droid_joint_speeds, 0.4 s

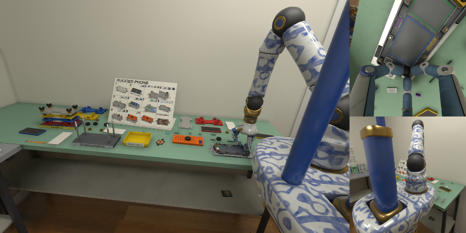R joints -38 35 -9 138 32 9 -1, 322 147 17, 1 -1 -100, 100 0 1, 16, tips 0 -17 133, 14 7 132, -14 7 132. Torso joints 589. Base. Camera -466 471 504, 92 5 -40, 8 -100 5

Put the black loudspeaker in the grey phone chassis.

[0.01, 0.01, 0.01, 0.00, 0.00, -0.01, -0.01, 0.87, 0.000, -0.011, 0.003, 0.009, 0.004, 0.003, -0.009, 0.006, 0.004, 0.000, 0.000, 0.000, 0.000]
